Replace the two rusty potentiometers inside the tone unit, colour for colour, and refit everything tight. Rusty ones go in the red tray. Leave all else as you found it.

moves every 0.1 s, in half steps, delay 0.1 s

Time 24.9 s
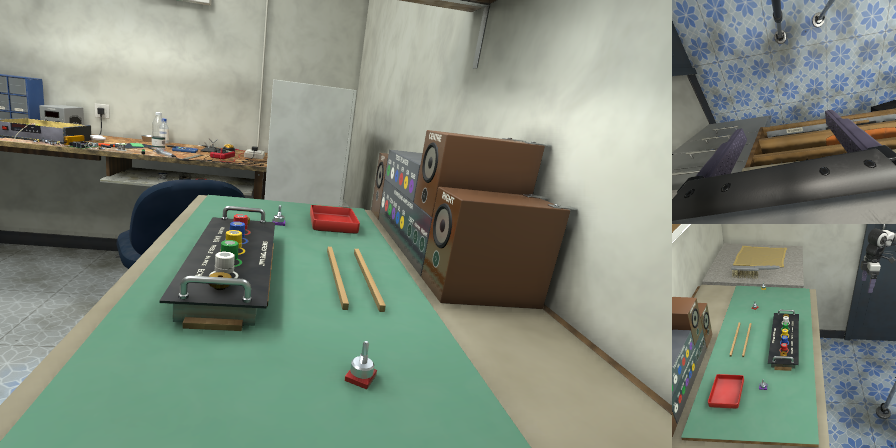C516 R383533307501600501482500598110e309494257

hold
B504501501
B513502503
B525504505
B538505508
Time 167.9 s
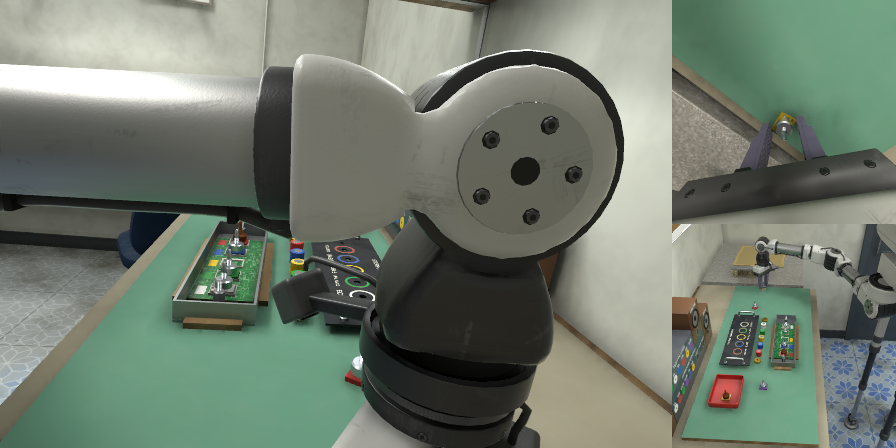C516 R515559288500600500547500588035e425507298

hold
hold
hold
R500496500
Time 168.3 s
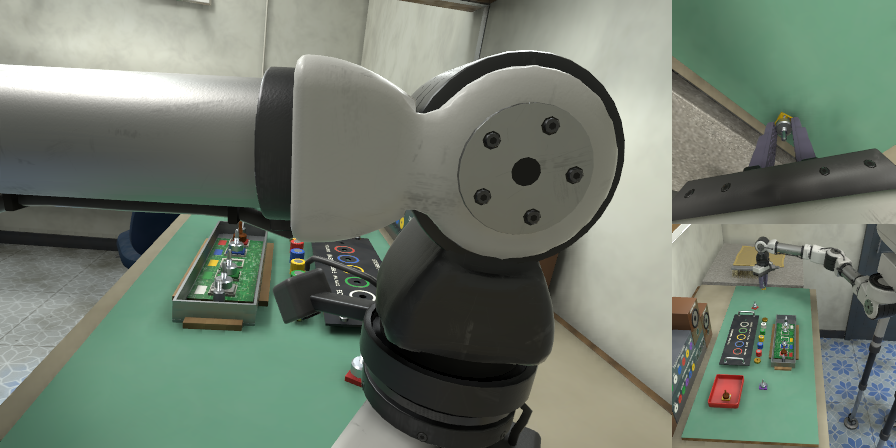C516 R515559288500600500548500588021e425507298

R500488500
R496482512500492500500
R486482532500480500500
R475484556500474500500
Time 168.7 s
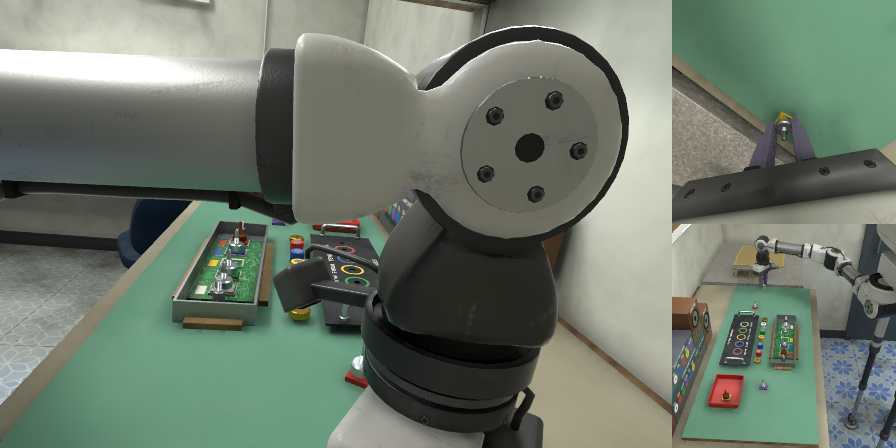C516 R515557289500600500546500589021e424505298

R466484577500470500500
R462482589500470500500
R459482594500470500500
R459484594500470503500
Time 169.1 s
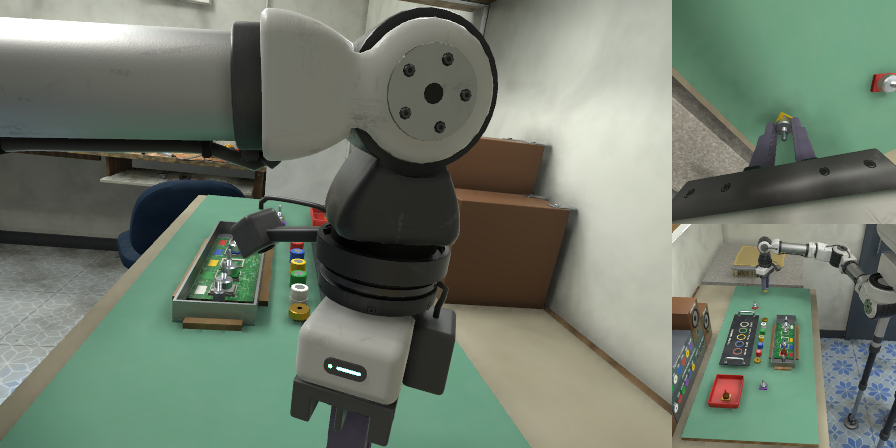C516 R508553304501600499526500596021e417503295

R459484594500470503500
R460486593502470501500
R462486594502470501500
R460486595502470501500
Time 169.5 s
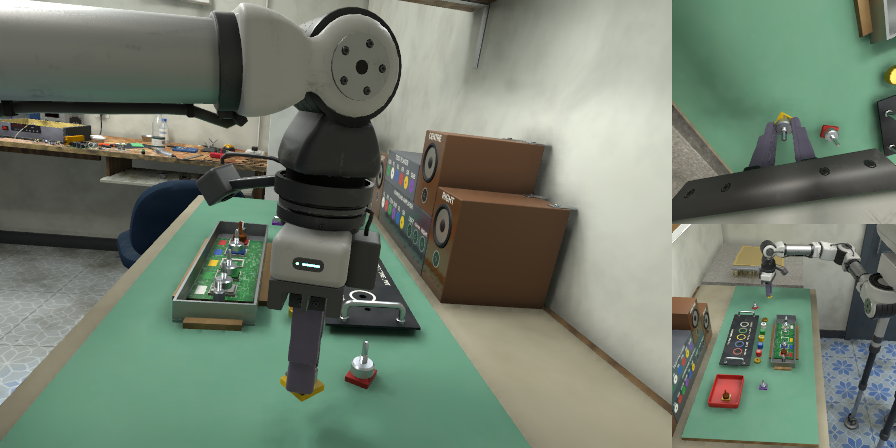C516 R500550324500600499505501600021e414501293

R460488595502470501500
R462488594500470500500
R462488594500470500500
R460490595502472501500
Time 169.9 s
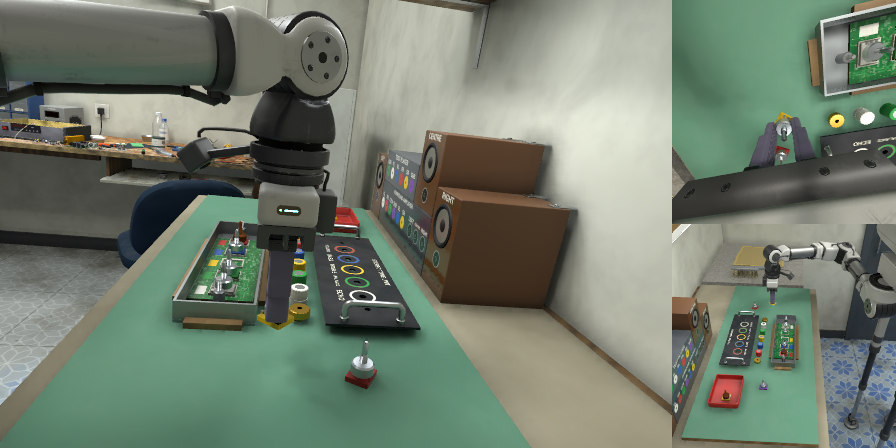C516 R491547344500600499482501598021e415499294

R459490594502472501500
R460492593502470501500
R462492594500470500500
R462496594500470500500e541484531
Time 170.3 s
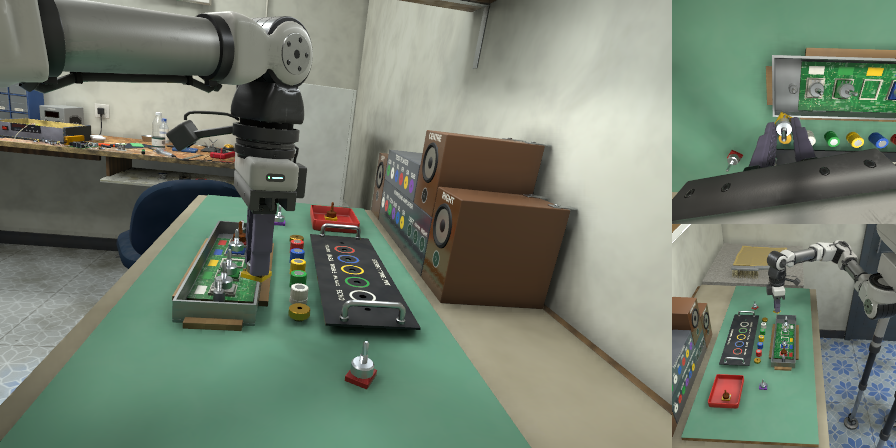C516 R482545364500600500461500592021e420497297

R460498595502470501500
R461500591502470501500
R464506583500470500500
R472512567500470500500
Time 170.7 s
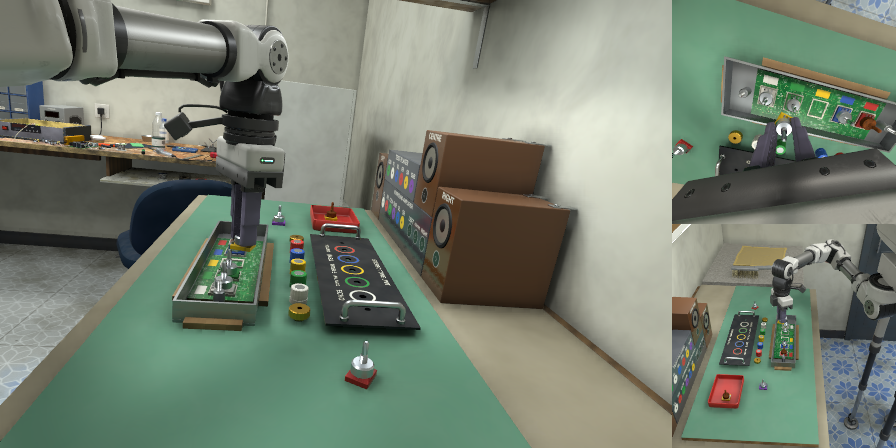C516 R474544384500600500442500581021e430495304

R479520547502470501500
R489518527502478501500
R497510510500490500500
hold
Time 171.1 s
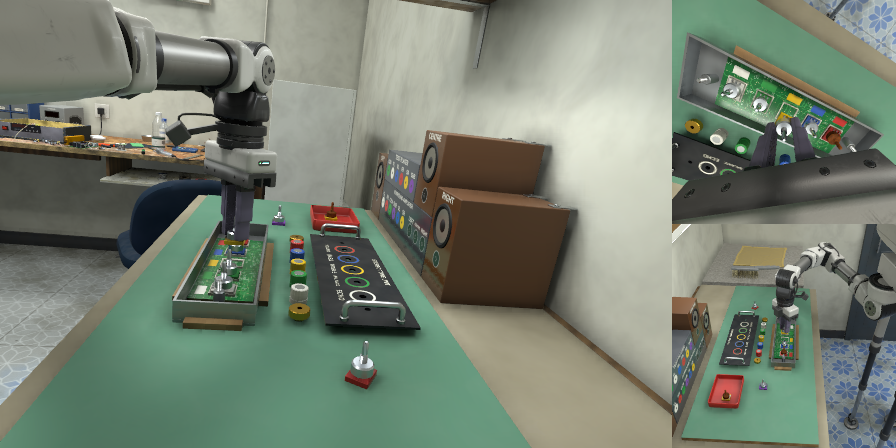C516 R469548395500600500427500568021e437497310

hold
R500498500500500500500
hold
R500500500
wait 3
R497510500
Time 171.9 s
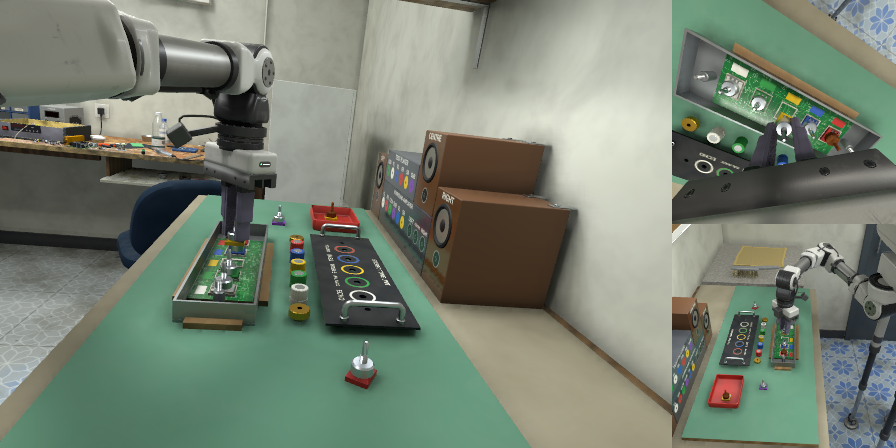C516 R469548395500600500426500567021e437497310

R494522501
R497528500
R500526500
R500522500
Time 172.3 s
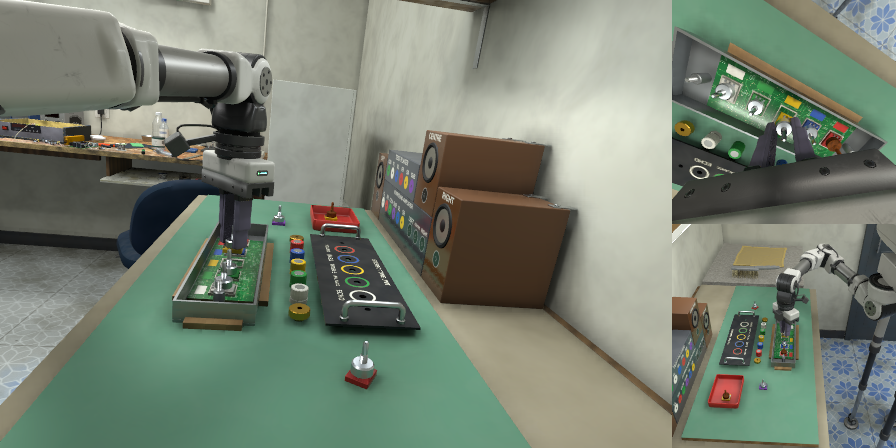C516 R468552395500600500426500567021e437498309

R499518502
R500512500
R500510500
R500514500
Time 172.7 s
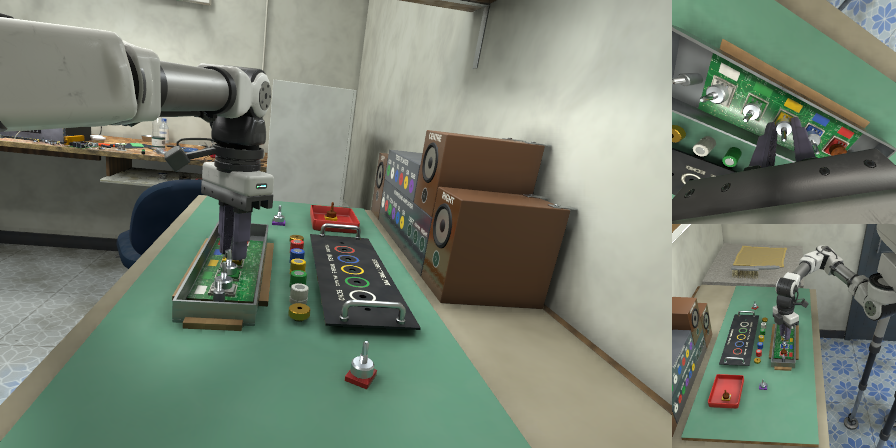C516 R468556395500600500426500567021e438500309

R500516500
R500524500
R500530500
R500532500
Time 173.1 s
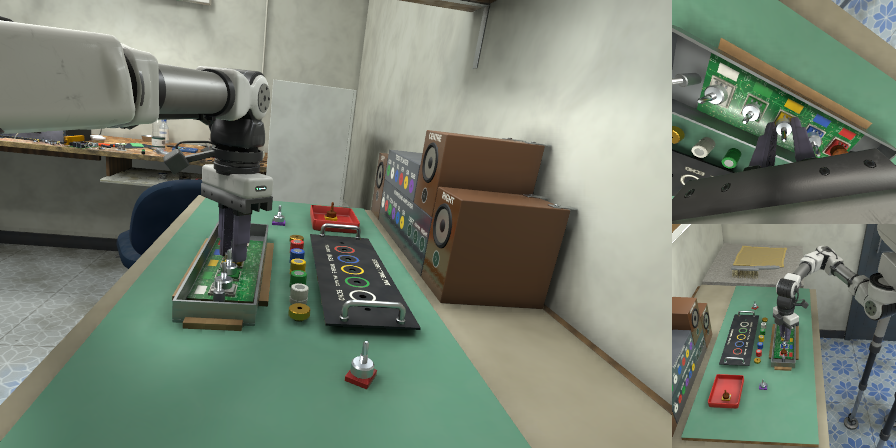C516 R468556395501600500426501567021e438501309

R500530500
hold
hold
R501518498
R500510500
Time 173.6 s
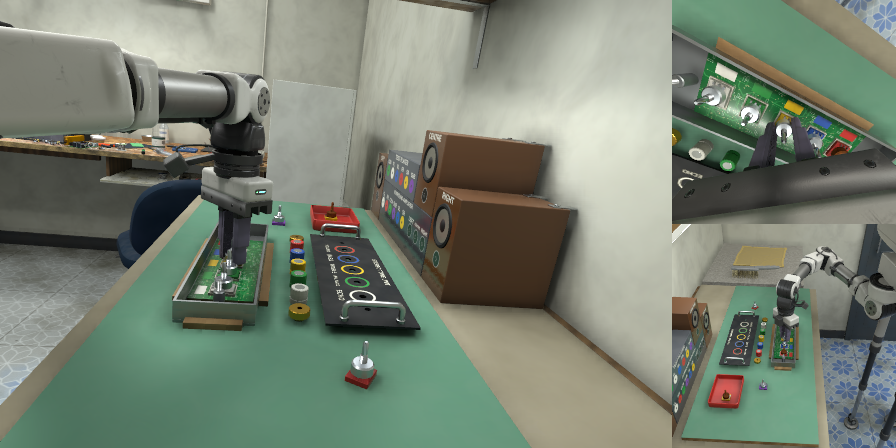C516 R468557395500600500426500567021e438502309

R500504500
R500498500
R500496500
hold
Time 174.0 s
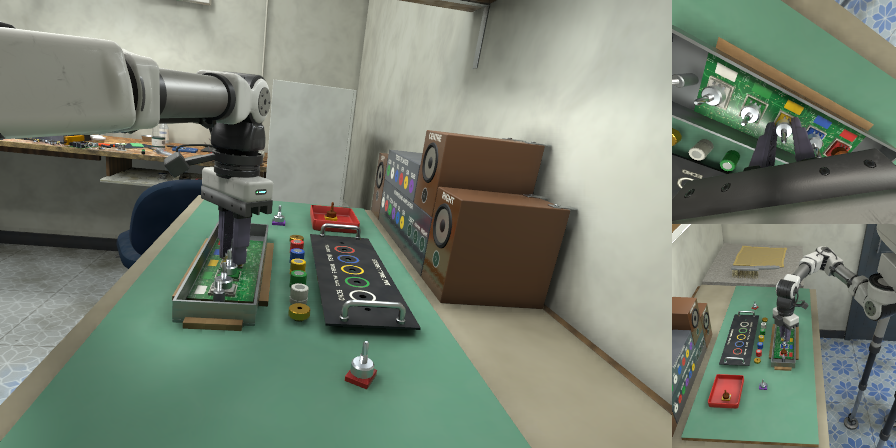C516 R468557395500600500426500567021e438501309

hold
R500496500500500500514
hold
hold
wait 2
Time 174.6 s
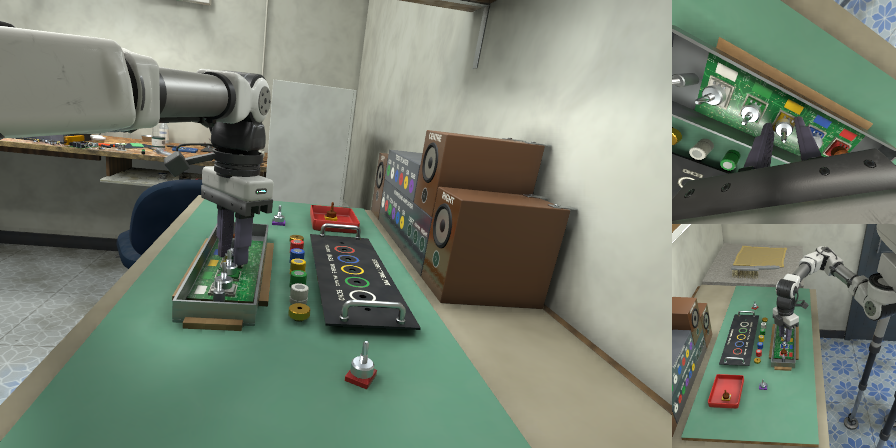C516 R468557395500600500426500567035e437501309

hold
R500494500
R500482500
R500464500
R500446500
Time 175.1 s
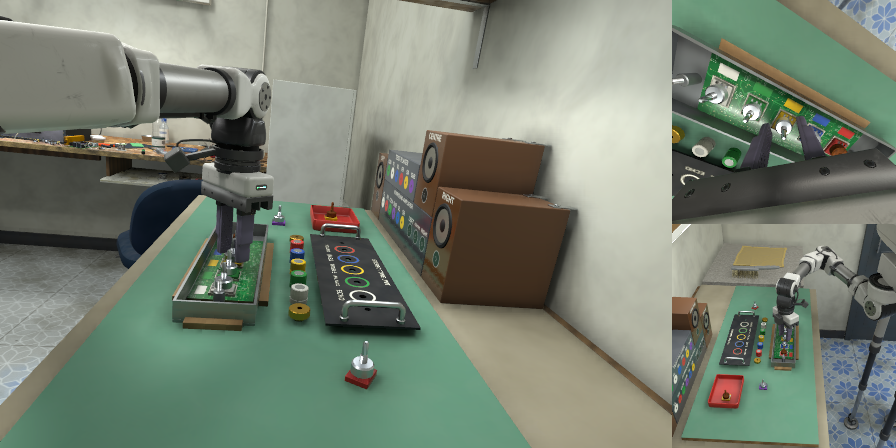C516 R468555395500600500426500567035e437500309

R498448516500502500500
R495470546500504500500
R495490569500506500500
R494502578500506500500
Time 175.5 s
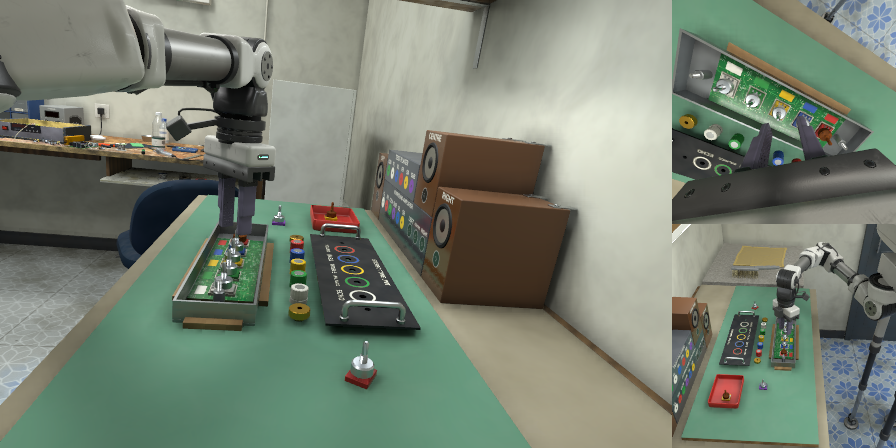C516 R468545399500600500427500568035e440495313

R493506575500506500500
R494512568500506500500e537486558
R495522549500506500500
R498536523
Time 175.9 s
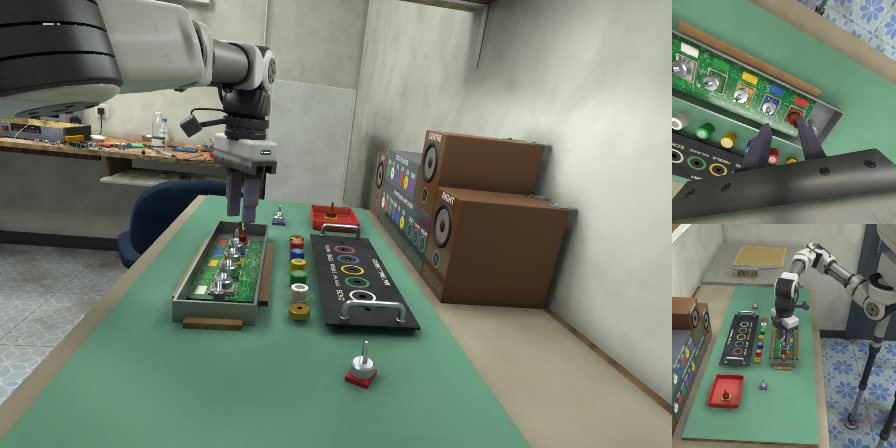C516 R466547415500600500430500572035e449492326

R501540506
R501536498
R500528500
R500520500
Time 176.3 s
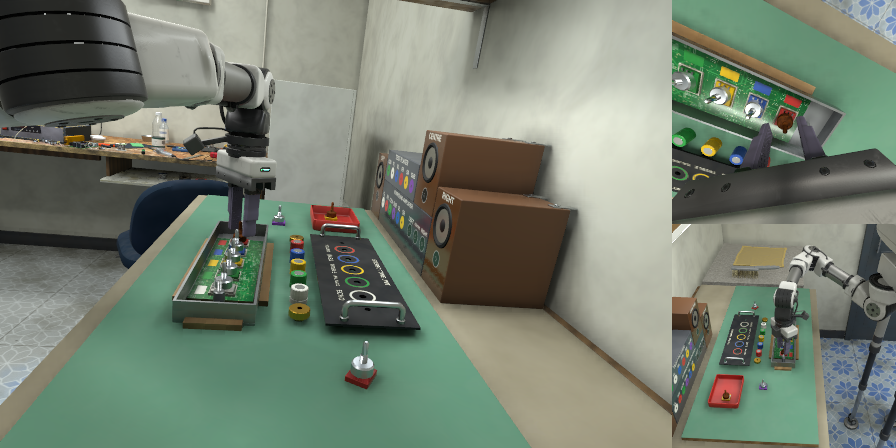C516 R466554418500600500431500573035e451495328

R500510500
hold
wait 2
R500500500500500500465
hold
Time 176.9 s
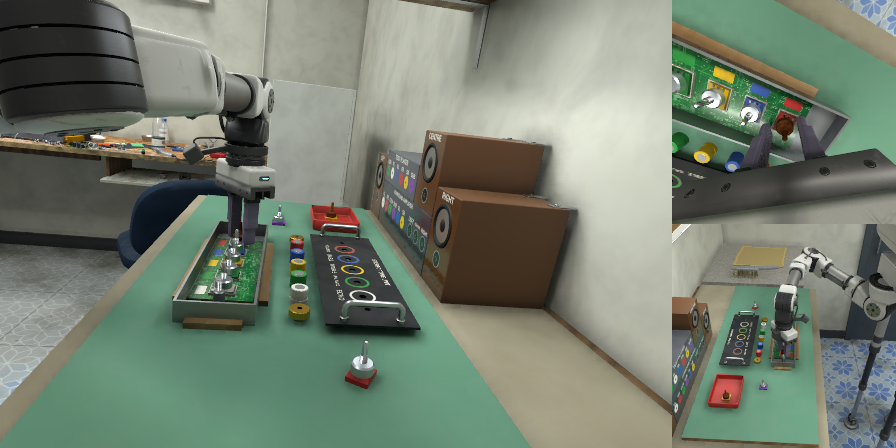C516 R466557418500600500431500573035e452496328

hold
hold
hold
hold
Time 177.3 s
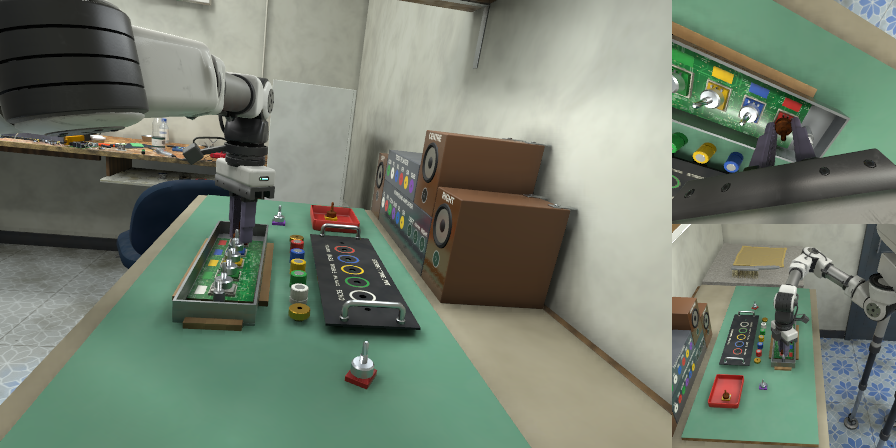C516 R466557418500600500431500573021e452496328

R502498497
R502496497
R502492497
R502488497
R501488498
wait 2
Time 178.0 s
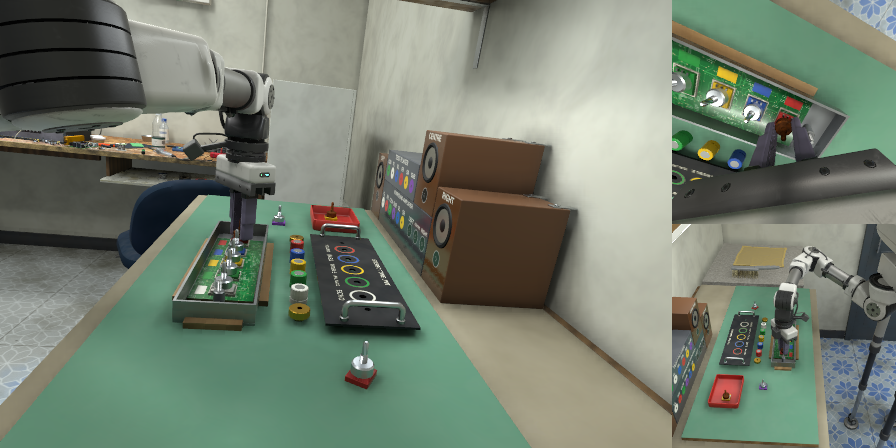C516 R466555418500600500431500573021e451495328

hold
R500486500
R500474500
R500478500
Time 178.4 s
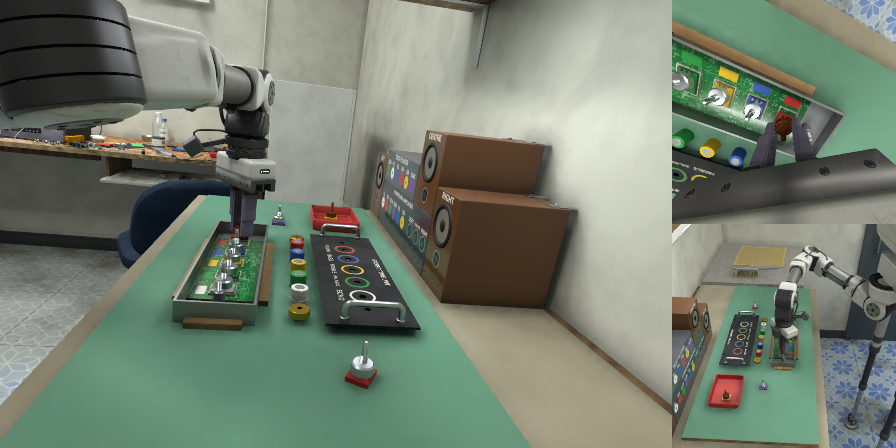C516 R466553418500600500431500573021e451495328

R502488501
R512490514500504500500
R524486531500506500500
R541486551500508500500
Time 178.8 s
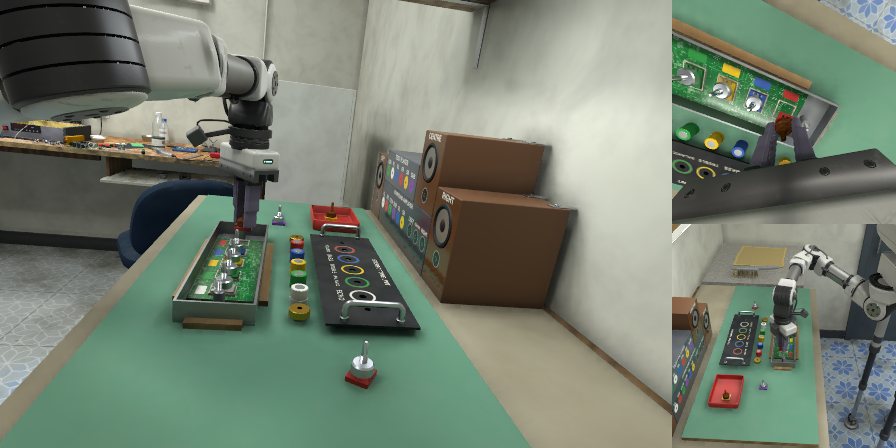C516 R468550420500600500433500574021e451493329

R555488567500508500500
R564490578500508500500
R567492581501508498500
R568492582501508498500
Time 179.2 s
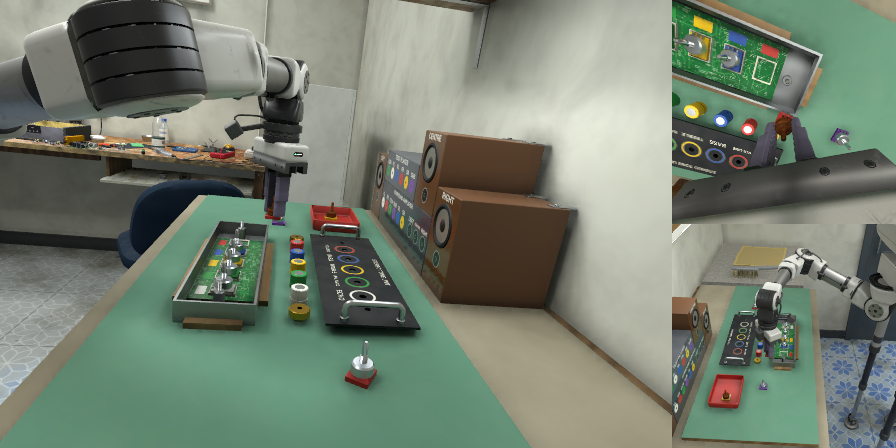C516 R479547435499600500437500578021e458492344

R570494583501508498500
R569496585501508498500
R567498583500508497500
R564498578500508497500
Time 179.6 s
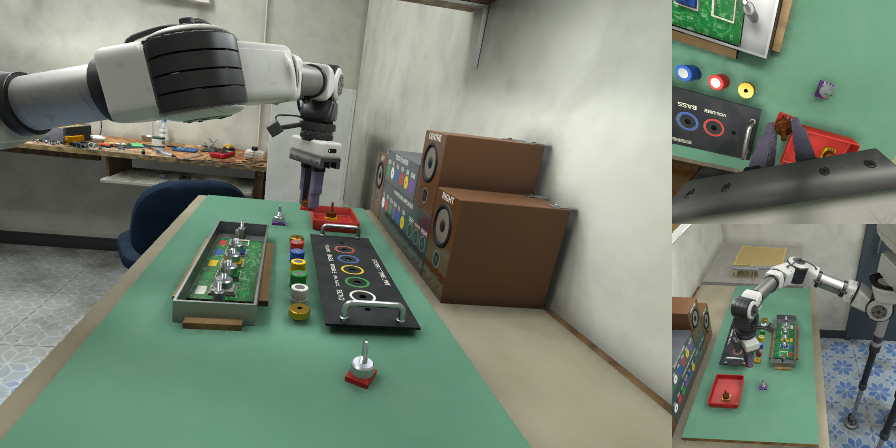C516 R494546452499600500442500581021e463493364

R559502572501508498500
R546504555501508498500
R534506538501506498500
R517504520501504498500
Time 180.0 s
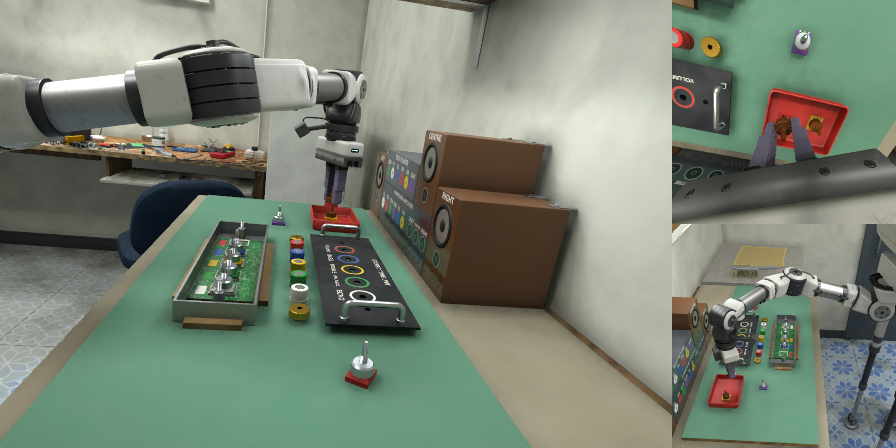C516 R505547466500600499447500585021e464496384

hold
hold
hold
hold
hold
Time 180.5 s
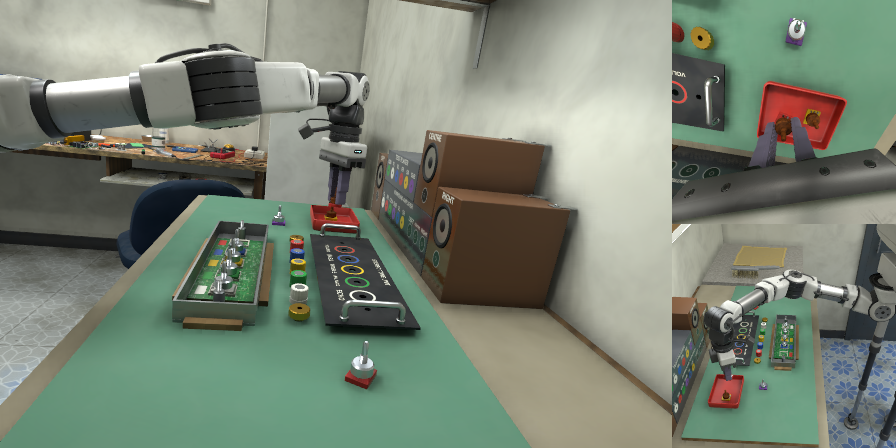C516 R506547468500600500448500585021e464497387

hold
R502520501
R502538501
R500544500
R501536498
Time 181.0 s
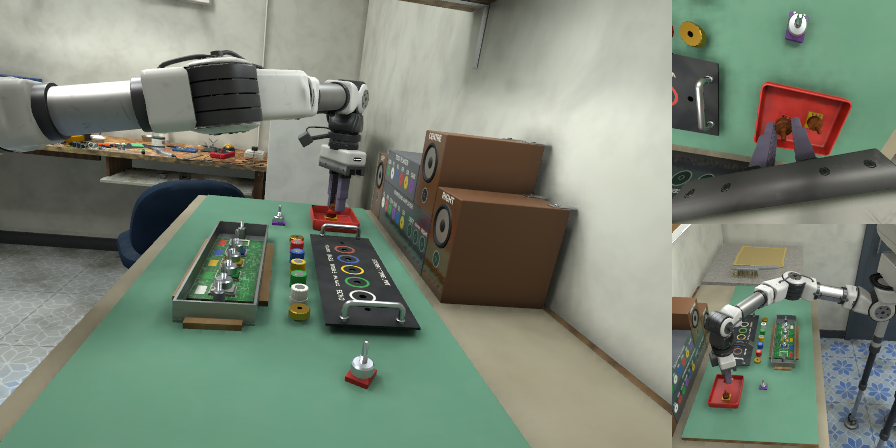C516 R506552468500600500448500585021e464498387

R500526500
R500520500
R500514500
R501508498
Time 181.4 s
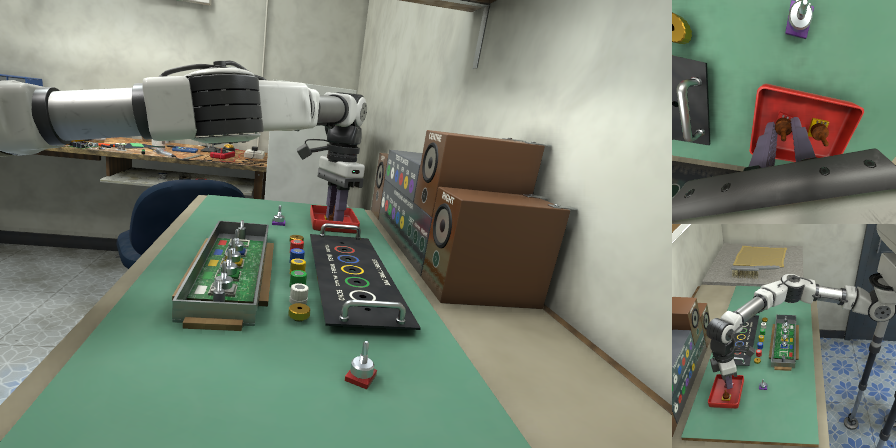C516 R506558468500600500448500585021e465501386

hold
R500500500
hold
hold
R500500500500500500514
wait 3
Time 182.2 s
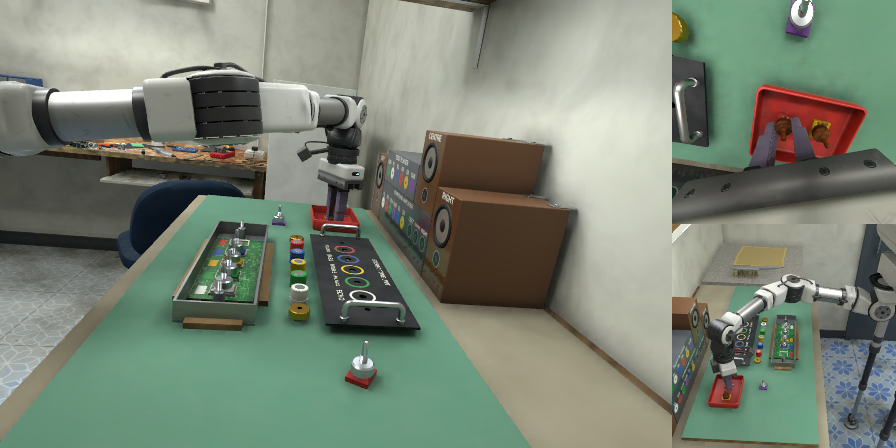C516 R506558468500600500448500585021e465502386

hold
hold
R500494500
R500482500
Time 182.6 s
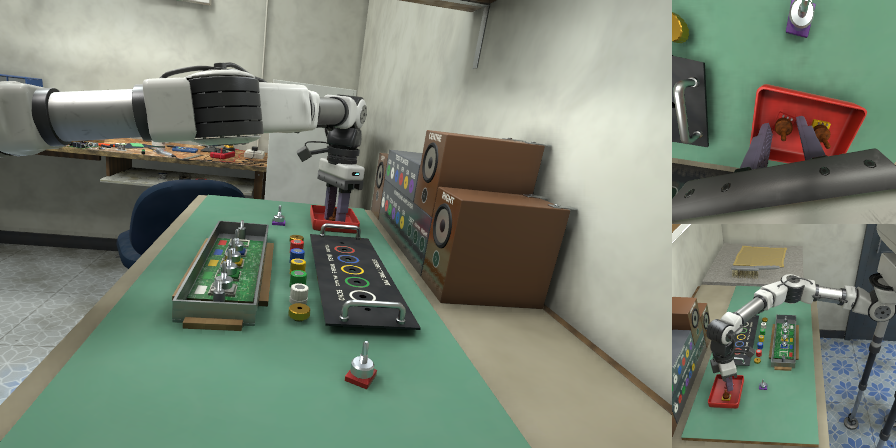C516 R506558468500600500448500585035e465502386

R500462500
R500444500
R501448476500508500500
R502470434500522500500
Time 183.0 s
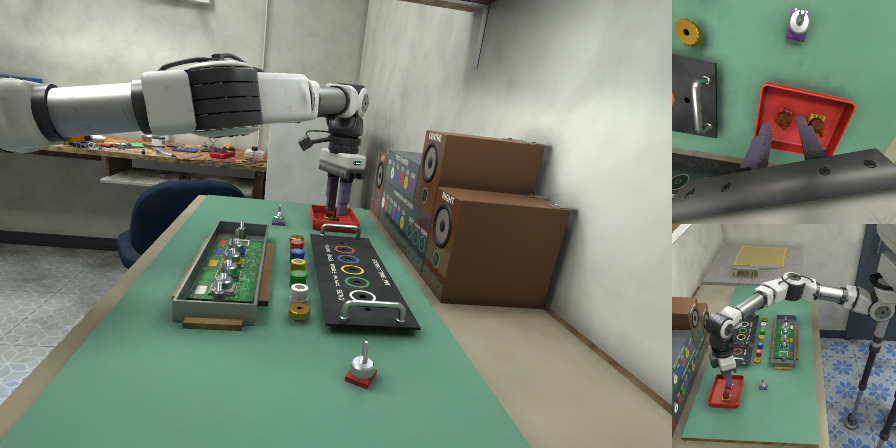C516 R506551468500600500448500585035e464498387

R505490401500532500500
R506496392500536500500
R506498392499536502500
R505500391499534502500
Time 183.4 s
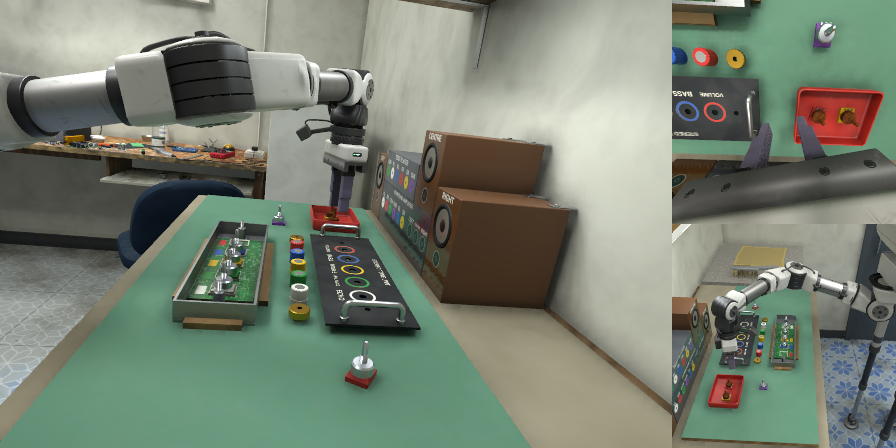C516 R507547450501600500466500594035e464495369

R505502391500534500500e480486407
R506500392500536500500e475484414
R506500392499536502500
R506502392499534502500
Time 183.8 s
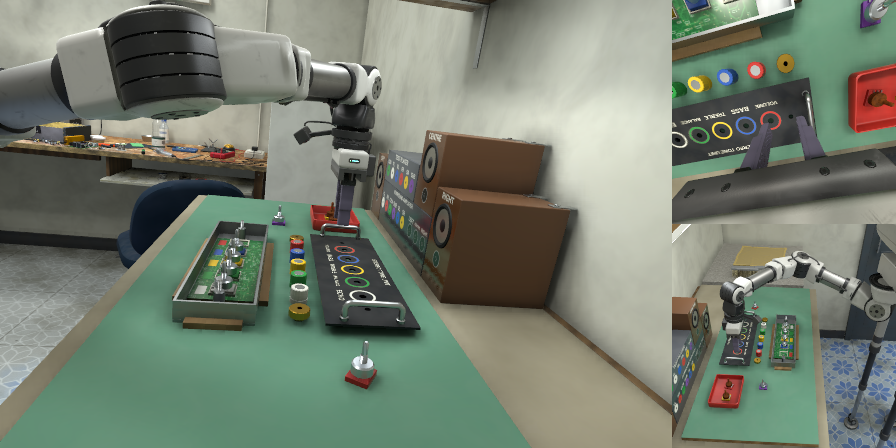C516 R509547427501600500492500600035e460492349

R506502392500534500500
R505500394500536500500
R505500394500536500500
R506502392500534500500
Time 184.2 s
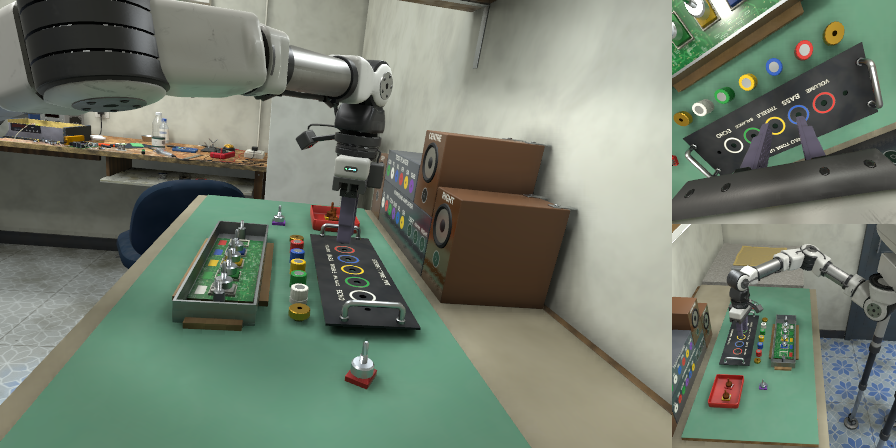C516 R510547404500600500518500598035e453491332

R506502392499534502500
R506502392499536502500
R506502392500536500500
R506502392500534500500
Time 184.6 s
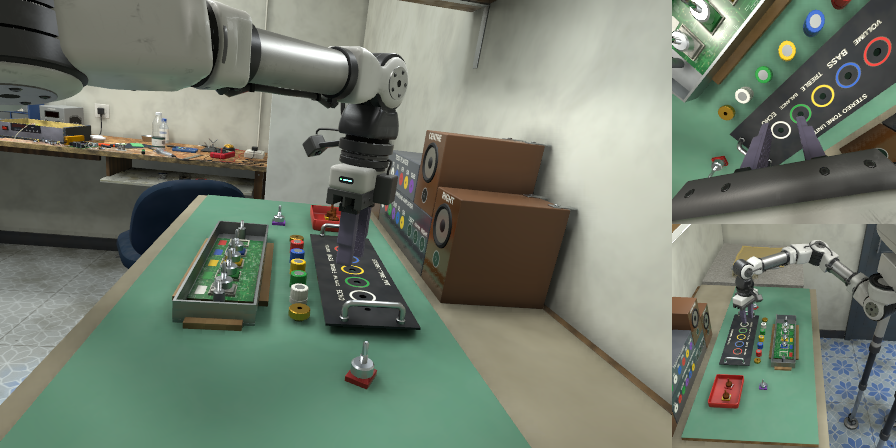C516 R512547381500600500543500590035e444491319

R506502392500534500500
R505502394498536499500
R506504396497536500500
R505504404499534502500
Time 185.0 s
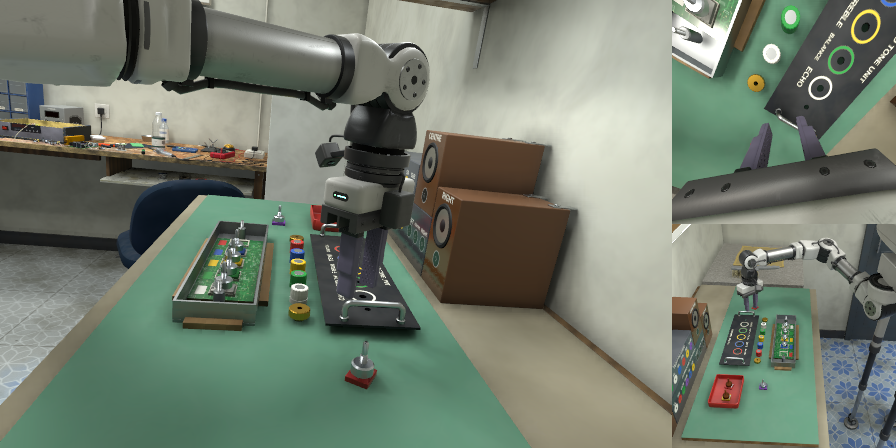C516 R513548357500600500565499576035e435491310

R503506420500534500500
R503506440500536500500
R503504462500528500500e489492494
R502502484e496492499
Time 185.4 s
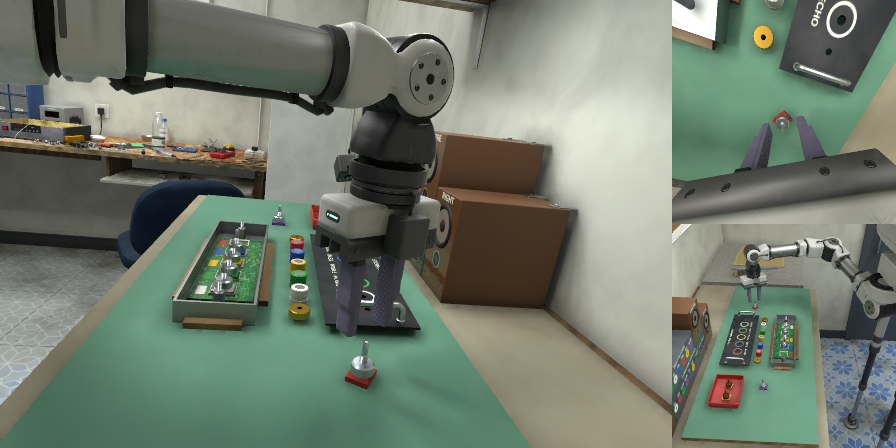C516 R514549340500600500582500557035e430492305

hold
hold
hold
hold
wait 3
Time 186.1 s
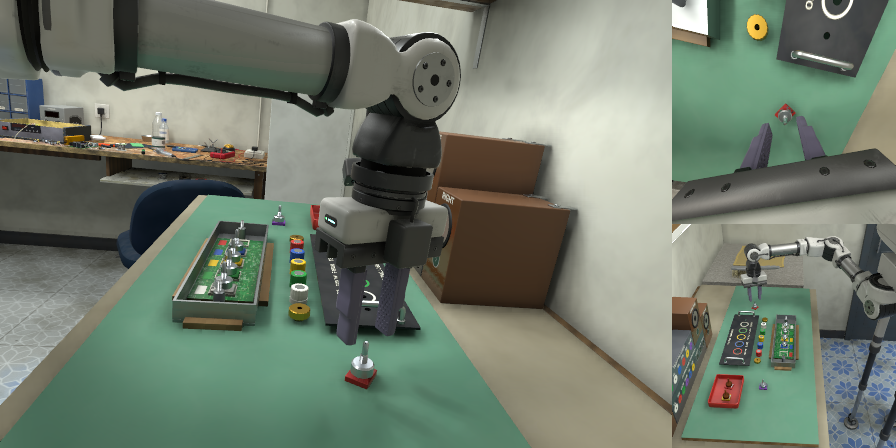C516 R514549338500600500585500553035e429491305

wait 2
R502512501
R504524501
R503534500
R501534498
R500528500
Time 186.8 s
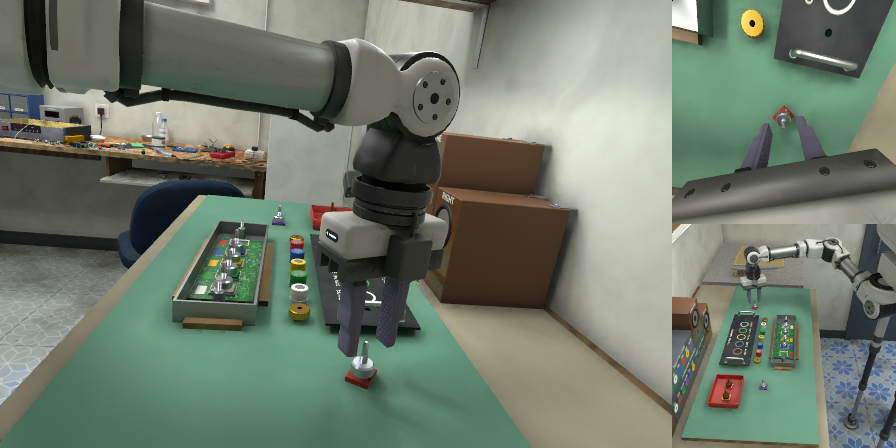C516 R515553338500600500585500553035e430493305

R500520500
R500514500
R500510500
hold
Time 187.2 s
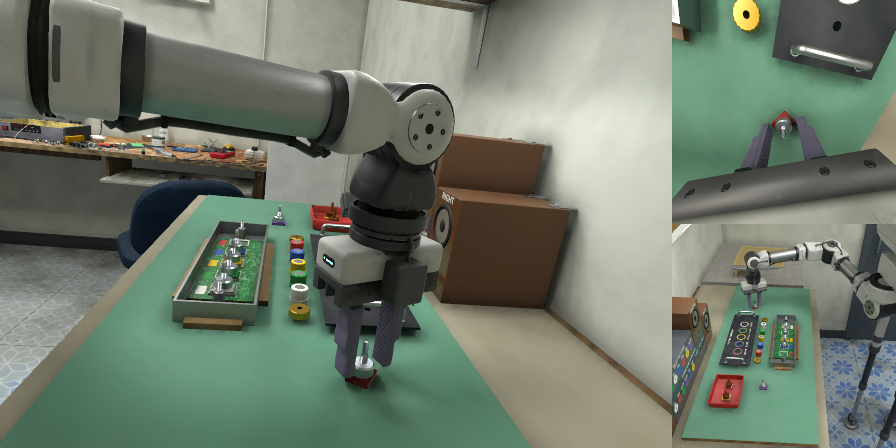C516 R515558338500600500585500553035e430495304

hold
hold
R500500500500500500465
hold
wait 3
